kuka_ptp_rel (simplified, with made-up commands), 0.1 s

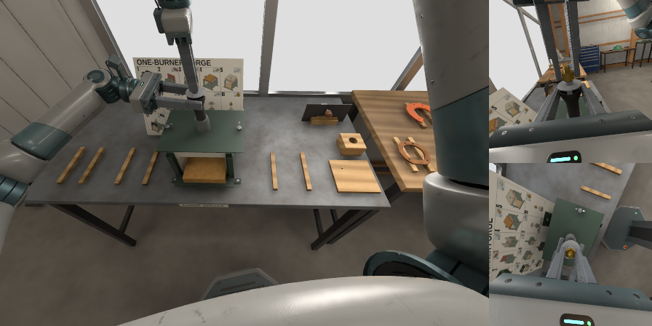R joints 133 0 -131 80 -37 69 145, 623 31 1066, 1 0 -100, -100 4 -1, 26. L joints 64 36 -59 86 142 -63 107, 622 24 1016, -21 -97 -14, -98 21 0, 51. Torso joints 631. Base. Camera 129 -13 1347, 59 -11 -80, -19 -98 0

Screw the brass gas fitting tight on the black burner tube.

R: PTP_REL {A1 -1.48, A2 1.02, A3 2.30, A4 -0.56, A5 -2.15, A6 1.60, A7 -11.20}
R: GRIP(36.0)
L: GRIP(41.5)
